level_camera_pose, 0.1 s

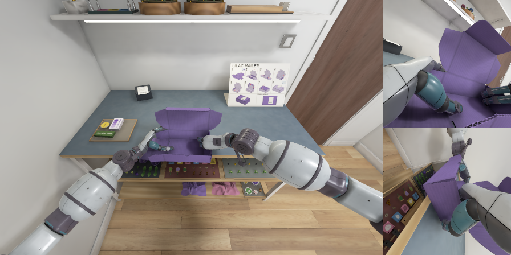R 95 601 489, -5 73 69, -100 -5 -1, 21, tips 22 43 151, 30 87 154, 6 83 153. L -124 600 505, 90 38 23, 6 42 -91, 89, tips 35 -7 155, 30 -118 154, 6 -116 155. Base. Head 0 45. Camera 1448, 0 71 71, 100 0 0
R524650372495573569400495499021t500500500i500500500m500500500 L469650376590538523506542409089t500500500i500500500m500500500 B500500500 E500500

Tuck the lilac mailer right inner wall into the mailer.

R524650372490572569400491495006t501508498i499488497m500495499 L469652376589538524505543410098t486509499i500501500 E499500
